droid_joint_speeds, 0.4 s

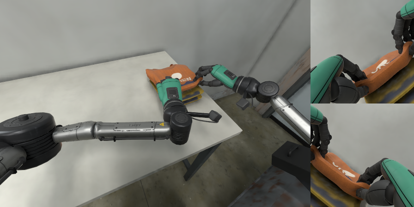R joints 23 53 -13 103 107 -30 -51, 597 -222 75, 49 47 -73, 57 45 68, 4, tips 15 45 124, 22 62 127, 4 67 125, -13 57 121, -27 59 109. L joints 74 11 -90 104 -18 -93 92, 548 -95 74, 68 -2 -73, -73 -4 -68, 5, tips 15 -44 124, 22 -62 127, 4 -65 125, -12 -56 122, -28 -58 109. Torso joints 179. Base. Head -4 36. Camera 176 -6 421, 67 -6 -74, -7 -100 1

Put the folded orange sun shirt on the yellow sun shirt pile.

[-0.03, 0.02, 0.01, 0.01, 0.04, 0.02, -0.03, 1.00, 0.000, 0.000, 0.000, 0.000, 0.000, 0.000, 0.000, 0.000, 0.000, 0.000, 0.000, 0.000, 0.000, 0.000, 0.000, -0.01, 0.00, -0.01, 0.00, -0.02, -0.01, 0.01, 1.00, 0.000, 0.000, 0.000, 0.000, 0.000, 0.000, 0.000, 0.000, 0.000, 0.000, 0.000, 0.000, 0.000, 0.000, 0.000, 0.002, 0.000, 0.000, 0.000, 0.00, 0.00]
